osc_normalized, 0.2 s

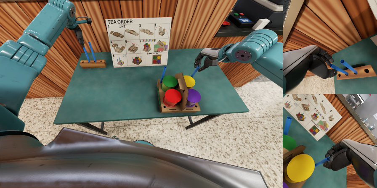R 574 -212 177, 7 -2 -100, 95 30 7, 12, tips 15 32 125, 24 60 126, 6 58 125. L 648 499 180, -12 7 -99, -76 -64 5, 26, tips 15 -26 125, 24 -67 126, 7 -67 125. Base. Camera 147 14 532, 50 10 -86, 20 -98 0

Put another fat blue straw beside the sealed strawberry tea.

[0.007, 0.003, 0.007, 0.000, 0.000, 0.000, 0.31, -0.001, -0.072, -0.006, 0.000, 0.072, -0.007, 0.000, 0.076, 0.000, -0.002, -0.003, -0.008, 0.000, 0.000, 0.000, 0.46, 0.000, 0.000, 0.000, 0.000, 0.000, 0.000, 0.000, 0.000, 0.000, 0.000, 0.000, 0.000]
